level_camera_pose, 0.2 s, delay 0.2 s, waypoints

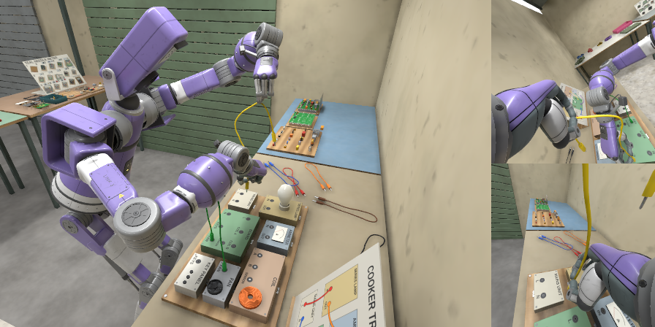R 10 537 791, -19 93 30, 84 -1 55, 0, tips 17 36 106, 21 53 108, 7 44 65, -10 41 57. L 45 261 783, 0 97 -24, 10 24 97, 0, tips 17 -35 106, 20 -48 107, 7 -45 63, -10 -43 56. Base. Camera 694, 0 50 86, 100 -1 0
R503634448481593530584499555000t500500500i500500500m500500500r500500500 L511565446500597476510524597000t500500500i500500500m500500500r500500500 B500500500

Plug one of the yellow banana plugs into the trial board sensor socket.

R489620423489594531594499535001t501510495i500490493m500501497r500501499 L507583444496596472526528592000t501492495i501509493
